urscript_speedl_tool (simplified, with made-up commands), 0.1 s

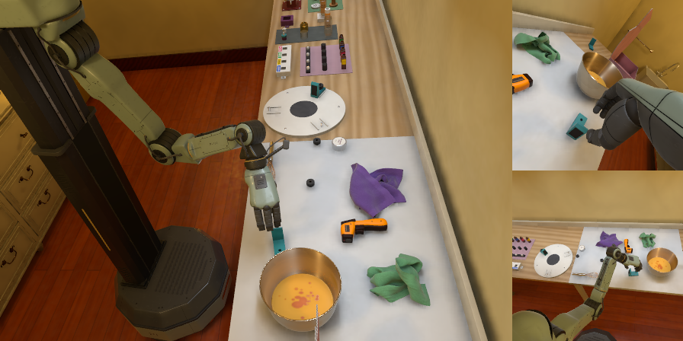R -81 957 776, 0 100 0, 13 0 -99, 37, tips 19 28 148, 27 85 150, 5 85 150, -16 85 145. Base. Camera 1074, -10 70 71, 99 14 0

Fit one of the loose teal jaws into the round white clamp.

speedl(in_tool([0.022, 0.005, 0.120, 0.00, 0.00, 0.00]), a=5)
rq_move(172)
set_thumb([0.000, 0.000, 0.000])
set_index([0.000, 0.000, 0.000])
set_middle([0.000, 0.000, 0.000])
set_ring([0.000, 0.000, 0.000])
set_base([0.000, 0.000, 0.00])
